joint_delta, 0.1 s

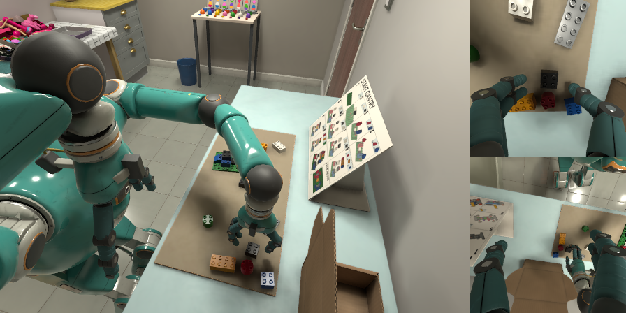R joints 12 131 65 111 -38 106 152, 311 -231 1117, 0 0 -100, 0 100 0, 126, tips 0 -75 146, 12 74 147, -12 74 147. L joints 124 18 -75 63 -86 93 54, 522 -117 855, -2 1 -100, 95 -31 -3, 65, tips 0 42 145, 12 -41 146, -12 -41 147. Torso joints 352. Base. Camera 475 -449 1454, -1 74 -67, 100 3 2

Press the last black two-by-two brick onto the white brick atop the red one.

L500499500497502501499500t500499500i500500500m500500500 B500500500
